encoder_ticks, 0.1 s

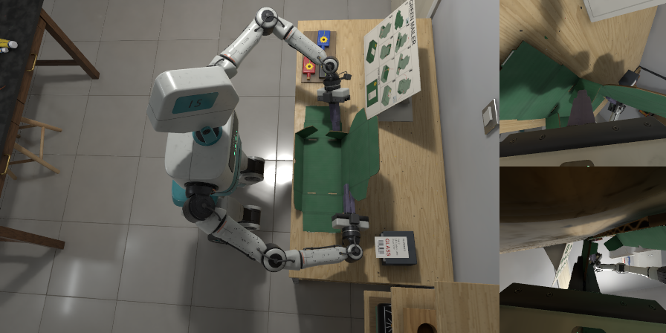R joints 59 28 -69 43 -27 79 -86, 565 -73 56, -5 99 -13, -95 -1 31, 2. L joints 93 60 -111 91 -37 46 56, 516 174 63, 15 -75 -64, 75 -34 57, 0. Torso joints 295. Base. Camera 391 -502 1606, -13 30 -94, 99 8 -11
2721,2370,1265,2533,1737,2947,1064,2,3106,2727,790,3088,1624,2572,2681,0,295,0,0,2048

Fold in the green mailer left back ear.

2716,2374,1268,2543,1738,2935,1062,0,3093,2701,795,3124,1606,2501,2694,0,295,0,0,2048
